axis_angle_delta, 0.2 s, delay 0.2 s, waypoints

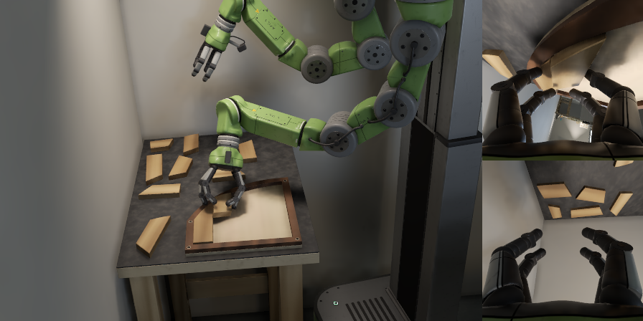R 524 -322 279, 51 -9 -85, 19 98 0, 60, tips 18 -38 147, 18 38 147, -18 38 147, -18 -38 147. L 551 71 44, 29 55 -78, -96 16 -25, 63, tips 18 39 146, 18 -40 146, -18 -19 143, -18 20 143. Base. Camera 715 1393 910, -15 -86 -49, -98 20 -6

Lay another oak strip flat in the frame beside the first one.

right position: -0.1 0.0 0.1; gripper: 6.1; thumb: 0.0 0.0 0.0; index: 0.0 0.0 0.0; middle: 0.0 0.0 0.0; ring: 0.0 0.0 0.0
left position: 0.0 0.0 0.2; rotation: -0.41 0.91 -0.05 0.4; gripper: 6.2; thumb: 0.0 0.2 0.0; index: 0.0 0.2 0.0; middle: 0.0 -1.6 0.4; ring: 0.0 1.6 0.3
base: 0.0 0.0 0.0
